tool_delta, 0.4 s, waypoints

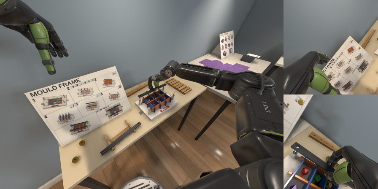R 79 442 533, 1 100 -1, -59 1 80, 13, tips 15 32 124, 24 60 125, 7 60 125, -10 43 56, -22 42 51. L -245 123 281, 0 100 0, 29 0 -96, 96, tips 15 12 123, 21 -106 124, 4 -106 125, -13 -107 122, -28 -104 102. Base. Camera 548, 0 68 74, 100 0 0

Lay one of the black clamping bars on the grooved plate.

R502501503498496499488t502520493i498490496m499490495r500499500l501500500 L500500500 B500500500
